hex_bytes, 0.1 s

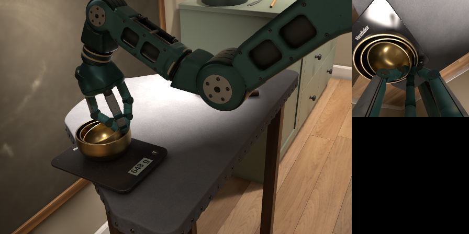R -141 429 730, 28 95 -9, 94 -29 -16, 0, tips 0 -12 152, 4 3 150, -5 3 152. Camera 518, -3 49 87, 100 5 0

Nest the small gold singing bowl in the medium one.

8048107F6800800800FFF8008008008118037F67EE8037F8
